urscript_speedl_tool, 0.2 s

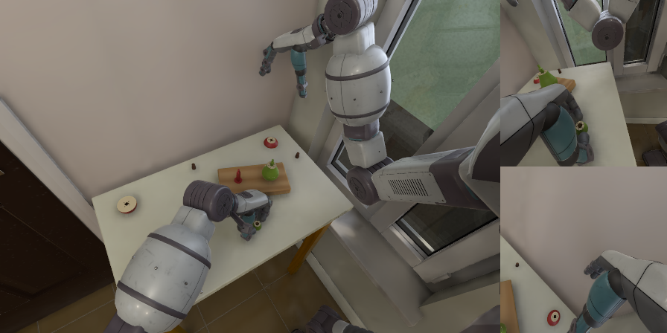R 124 445 653, 0 100 0, -72 0 69, 119, tips 21 -14 152, 30 130 154, 6 130 155. L 69 724 331, 20 96 -20, -57 -5 -82, 17, tips 24 -32 133, 26 -83 135, 8 -55 93. Camera 723, 5 79 61, 100 -6 0

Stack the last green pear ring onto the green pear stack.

speedl(in_tool([0.000, 0.000, 0.000, 0.00, 0.00, 0.00]), a=5) # right
rq_move(0) # right
set_thumb([0.000, 0.000, 0.000]) # right
set_index([0.000, 0.000, 0.000]) # right
set_middle([0.000, 0.000, 0.000]) # right
speedl(in_tool([-0.003, 0.001, 0.004, 0.00, 0.00, 0.00]), a=5) # left
rq_move(230) # left
set_thumb([0.005, -0.021, -0.007]) # left
set_index([0.007, 0.028, -0.009]) # left
set_middle([0.000, 0.003, -0.018]) # left
